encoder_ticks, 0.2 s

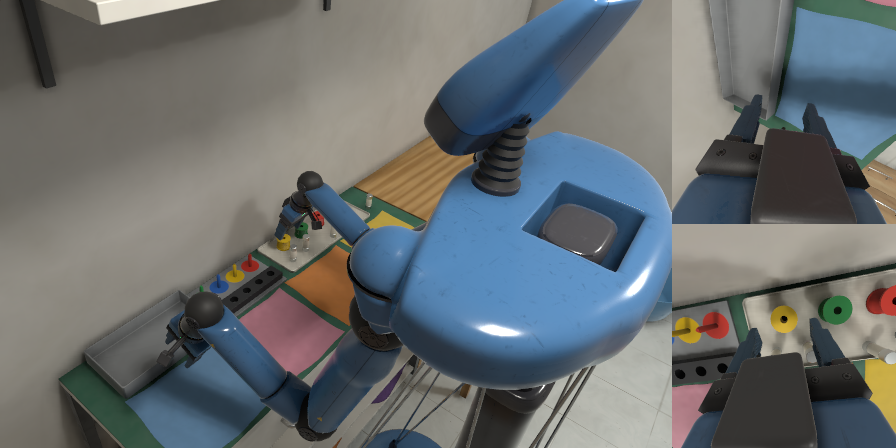R joints 2 32 82 0 -92 -2, 690 -236 86, 37 0 -93, 0 -100 0, 70. L joints 16 10 124 7 -108 -102, 522 312 134, 45 0 -89, -89 0 -45, 60. Torso joints 587. Base. Camera -189 759 1113, 46 -66 -60, -79 -61 7
2072,2409,2977,2054,1003,2026,70,2226,2163,3456,2132,820,888,60,587,0,0,2048

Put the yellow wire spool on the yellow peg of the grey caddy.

2072,2421,2909,2054,1062,2025,67,2227,2163,3457,2132,820,888,60,587,0,0,2048
